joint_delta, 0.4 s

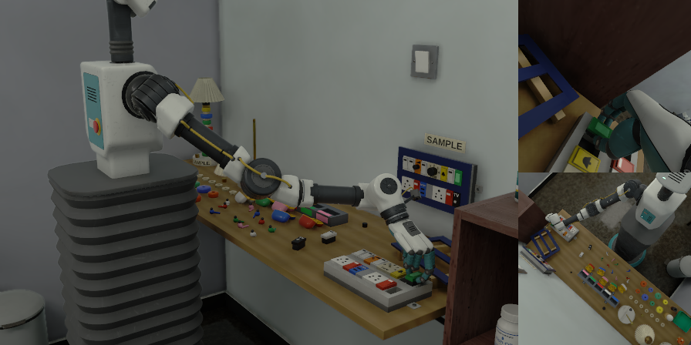R joints 38 34 40 -9 -68 70, 472 -659 61, 0 0 -100, 6 -100 0, 19, tips 15 28 124, 23 63 125, 7 62 125, -10 43 56, -22 42 51. Torso joints 437. Base. Camera -529 -1539 682, 51 82 -27, 85 -53 -1

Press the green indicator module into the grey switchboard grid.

R502499497499502500485t501513496i499494498m499493498r500500500l500500500 B500500500
